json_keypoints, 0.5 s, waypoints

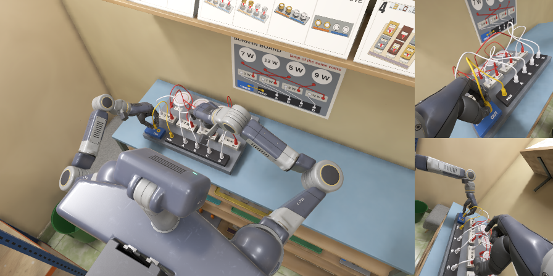R 422 149 272, 8 24 -97, 30 92 25, 41, tips 15 8 117, 15 85 118, 7 44 74, -10 40 66, -21 39 59. L 433 409 112, -4 -32 -95, -92 38 -9, 3, tips 14 -36 124, 25 -55 125, 6 -53 124, -10 -43 56, -22 -42 51. Base. Camera -108 -265 1202, 44 33 -83, 48 -87 -9
{"right": {"points": [412.2, 120.1, 388.3, 412.7, 120.7, 264.5, 431.1, 176.9, 279.9], "thumb": [15.1, 8.3, 117.4], "index": [15.1, 85.0, 117.9], "middle": [6.6, 43.8, 73.7], "ring": [-10.2, 40.5, 65.9], "little": [-21.2, 38.6, 59.4]}, "left": {"points": [437.8, 448.1, 225.3, 422.5, 413.5, 110.8, 443.6, 404.9, 112.8], "thumb": [14.0, -36.0, 124.0], "index": [25.0, -55.4, 125.4], "middle": [5.7, -52.5, 124.3], "ring": [-10.4, -42.7, 55.9], "little": [-21.8, -41.9, 51.2]}, "base": [0.0, 0.0, 0.000]}

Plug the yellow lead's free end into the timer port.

{"right": {"points": [403.4, -26.8, 378.9, 405.0, -24.0, 255.1, 435.9, 25.8, 271.7], "thumb": [15.0, 8.3, 117.4], "index": [15.1, 85.2, 117.9], "middle": [6.6, 43.4, 74.6], "ring": [-10.2, 40.5, 66.1], "little": [-20.9, 38.7, 59.4]}, "left": {"points": [445.6, 447.4, 211.2, 432.0, 412.5, 96.7, 450.5, 405.1, 98.6], "thumb": [17.3, -48.3, 120.2], "index": [21.9, -44.9, 121.0], "middle": [5.6, -50.2, 123.4], "ring": [-10.6, -43.1, 55.7], "little": [-21.2, -41.7, 51.5]}, "base": [0.0, -0.2, 0.000]}
